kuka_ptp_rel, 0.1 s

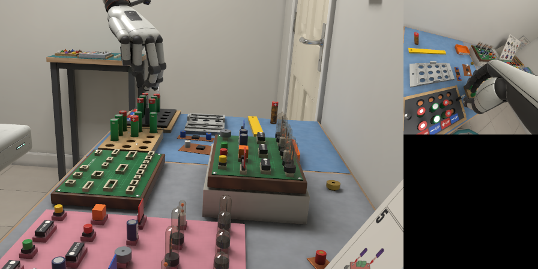R joints -29 -4 117 -62 72 74, 532 125 128, 3 1 -100, 71 -70 1, 24, tips 21 44 177, 34 89 178, 9 89 178, -14 58 88, -31 56 80. Torso joints 366. Base. Camera 769 -942 338, -8 95 -31, 100 9 4

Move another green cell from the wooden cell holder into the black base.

PTP_REL {A1 2.84, A2 -1.24, A3 1.15, A4 0.87, A5 -1.72, A6 -2.14}
GRIP(24.0)
SET_ring({ring_x 0.0, ring_y 0.1, ring_z 2.2})
SET_little({little_x 0.4, little_y 0.0, little_z 1.4})
